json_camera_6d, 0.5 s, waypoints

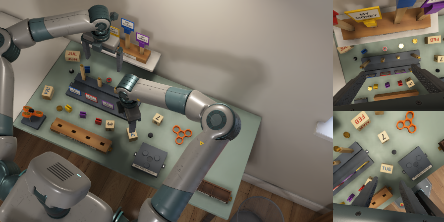R -145 43 1465, -9 47 88, 34 84 -42, 60. L -253 -198 1509, -9 46 88, 92 38 -10, 128. Base. Camera 2269, 9 -46 -88
{"right": {"position": [-0.145, 0.043, 1.465], "rotation": [0.935, -0.264, 0.237, 0.343, 0.841, -0.418], "gripper": 0.060}, "left": {"position": [-0.253, -0.198, 1.509], "rotation": [0.385, -0.800, 0.460, 0.918, 0.382, -0.105], "gripper": 0.128}, "base": [0.000, 0.000, 0.000]}

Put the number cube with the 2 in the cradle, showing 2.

{"right": {"position": [-0.239, 0.043, 1.567], "rotation": [0.995, 0.060, 0.075, -0.018, 0.882, -0.471], "gripper": 0.060}, "left": {"position": [-0.254, -0.198, 1.510], "rotation": [0.385, -0.800, 0.459, 0.918, 0.382, -0.104], "gripper": 0.128}, "base": [0.000, 0.000, 0.000]}
